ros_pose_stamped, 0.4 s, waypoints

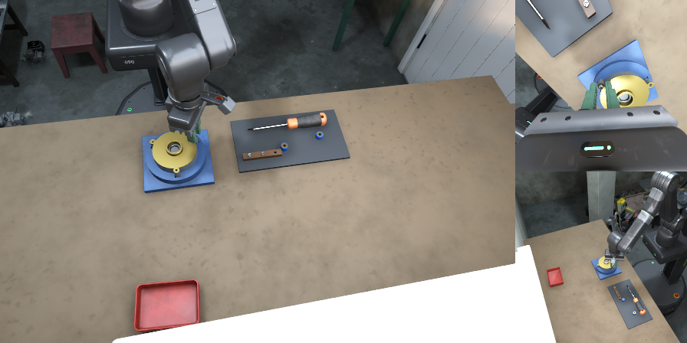R 514 94 69, 0 0 -100, 90 -44 0, 15. Base. Camera 986 120 750, -46 13 -88, 18 98 6
pose: {position: {x: 0.5141, y: 0.0945, z: 0.0695}, orientation: {x: 0.849, y: 0.529, z: 0.000, w: 0.000}}
gripper: {position: 0.0154}
base: {forward: 0.0000, left: 0.0000, turn_left: 0.000}

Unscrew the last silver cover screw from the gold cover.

pose: {position: {x: 0.5138, y: 0.0941, z: 0.0700}, orientation: {x: 0.998, y: 0.067, z: -0.001, w: 0.001}}
base: {forward: -0.0001, left: -0.0001, turn_left: 0.000}
